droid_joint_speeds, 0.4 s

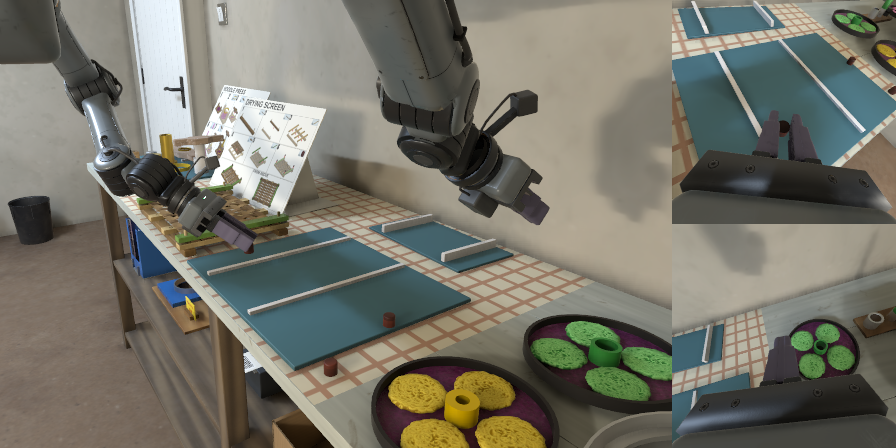R joints 89 69 -124 106 -3 -37 -74, 599 -395 210, 82 -7 -57, -8 -100 0, 0. L joints 31 44 -104 116 39 -37 -142, 355 45 71, 68 -47 -57, -57 -82 0, 18. Torso joints 513. Base. Camera 50 -813 418, 48 81 -33, 86 -50 0

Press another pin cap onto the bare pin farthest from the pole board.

[0.00, 0.00, 0.00, 0.00, -0.01, 0.00, 0.00, 1.00, 0.06, 0.54, -0.02, 0.15, -0.01, 0.20, 0.27, 1.00, -0.002, 0.000, 0.000, 0.000]
